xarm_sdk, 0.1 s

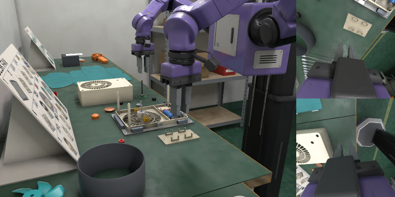R 428 -189 904, 0 0 -100, -97 -26 0, 22. L 418 363 921, 0 -1 -100, -92 -38 0, 18. Base. Camera 606 964 1163, -16 -93 -32, -98 17 -1
right.set_servo_cartesian([428.2, -189.2, 903.9, -180.0, -0.1, -75.1])
right.set_gripper_position(199)
left.set_servo_cartesian([417.5, 362.8, 920.6, 179.9, -0.5, -67.6])
left.set_gripper_position(165)
base.move(0.0, 0.0, 0.0)

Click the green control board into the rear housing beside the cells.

right.set_servo_cartesian([428.2, -188.9, 903.6, -180.0, -0.2, -75.1])
left.set_servo_cartesian([433.8, 426.4, 918.8, 180.0, 0.0, -64.4])
